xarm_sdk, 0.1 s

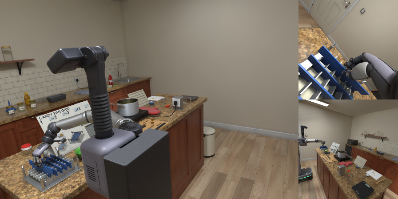R 564 10 90, 2 9 -100, -1 100 9, 0, tips 12 35 104, 21 44 105, 6 45 105, -9 36 47. Base. Camera -480 450 657, 56 -79 -26, -82 -56 -8
arm.set_servo_cartesian([564.1, 9.9, 90.3, 174.6, 1.2, -179.4])
arm.set_gripper_position(0)
arm.move_thumb(12.3, 35.0, 104.2)
arm.move_index(21.0, 44.0, 104.8)
arm.move_middle(5.6, 44.7, 104.7)
arm.move_ring(-9.1, 36.5, 47.2)
base.move(0.0, 0.0, 0.0)

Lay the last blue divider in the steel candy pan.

arm.set_servo_cartesian([563.1, 10.2, 88.4, 174.9, 2.8, -179.4])
arm.move_thumb(15.3, 65.2, 87.1)
arm.move_index(16.6, 31.2, 98.9)
arm.move_middle(3.9, 28.0, 93.9)
arm.move_ring(-8.6, 36.0, 47.2)
base.move(-0.1, 0.1, 0.0)
